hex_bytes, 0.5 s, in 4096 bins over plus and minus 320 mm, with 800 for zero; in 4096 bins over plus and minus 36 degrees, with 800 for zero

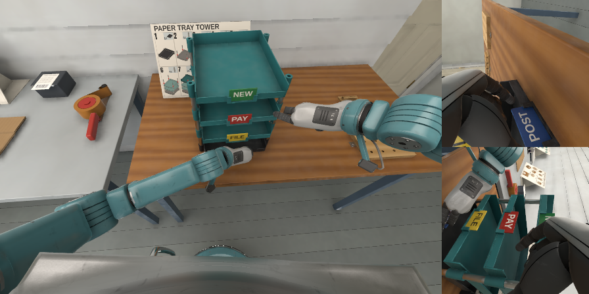R 194 342 324, 4 70 71, -98 -10 16, 58, tips 15 -3 124, 15 96 125, 6 43 74. L 57 550 350, -8 71 70, -99 1 -11, 57, tips 16 2 124, 15 -97 125, 6 -44 74. Base. Camera 590, 0 83 56, 100 0 0

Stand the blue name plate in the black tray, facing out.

8008008008008008006638008008008008008008008008008848BA623800800800669800800800800800800800800800800800800
